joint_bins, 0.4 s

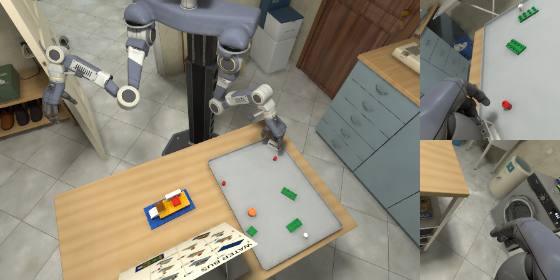R joints -8 64 64 103 -28 -108 -67, 470 -400 1041, 0 0 -100, 100 0 0, 96, tips 15 -12 123, 21 106 124, 4 106 125, -13 107 122, -28 104 102. L joints 86 -3 -20 134 -1 -94 0, 212 472 947, 0 1 -100, -39 -92 -1, 49, tips 15 -3 125, 15 -91 126, 7 -43 75, -10 -40 65, -22 -39 59. Torso joints 619. Base. Camera 912 404 1845, -55 -18 -82, -36 93 4

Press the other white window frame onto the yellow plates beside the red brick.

128 128 128 128 128 128 128 255 128 128 128 128 128 128 128 128 128 128 128 128 128 128 128 138 124 142 116 124 144 134 131 128 128 128 128 128 128 128 128 128 128 128 128 128 128 128 128 128 128 128
